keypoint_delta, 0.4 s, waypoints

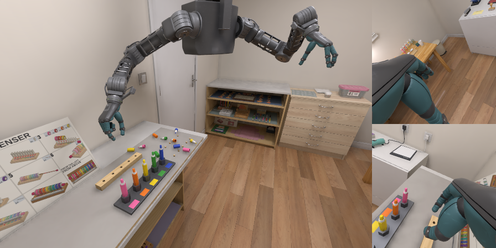R -295 347 622, 23 96 -13, -43 -2 -90, 20, tips 15 22 124, 15 72 125, 7 44 74, -10 40 66. L 603 92 832, 0 100 0, -56 0 83, 96, tips 15 12 123, 21 -106 124, 4 -106 125, -13 -107 122. Base. Camera 570, -1 43 90, 100 1 0

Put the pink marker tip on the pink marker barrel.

R408507562527486531563487532t500500500i500500500m500500501r500500500 L500500500500500500500500500 B500500500
